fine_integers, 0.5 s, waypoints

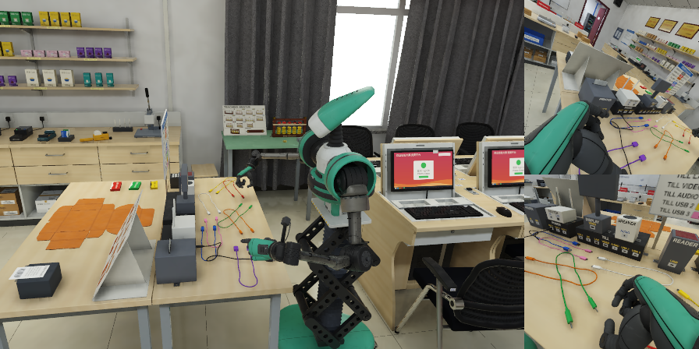R 339 -546 80, -9 51 -86, 99 16 0, 11, tips 17 29 107, 18 65 107, 6 43 74, -10 40 66, -22 40 59. L 397 286 217, -14 -90 -41, -99 15 1, 72, tips 15 12 123, 15 -106 124, 6 -44 74, -10 -40 67, -21 -39 60. Base. Camera 608 1486 934, -17 -92 -35, -99 17 3
33899,-54615,7979,-17401,-20491,-4784,1052,1697,2856,10656,1757,6475,10743,638,4340,7388,-992,4024,6570,-2181,3953,5911,39699,28610,21739,13774,-15937,8857,7200,1515,1228,12300,1544,-10557,12377,610,-4389,7412,-964,-4049,6658,-2146,-3887,5977,0,0,0

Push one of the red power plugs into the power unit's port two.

33914,-54481,8079,-17414,-20503,-4761,1066,1706,2855,10652,1756,6457,10734,635,4388,7370,-996,4017,6572,-2162,3954,5913,39671,28749,21673,13757,-15908,8871,7198,1508,1201,12308,1567,-10569,12420,612,-4388,7402,-973,-3970,6624,-2062,-3864,5915,-2,-5889,-14
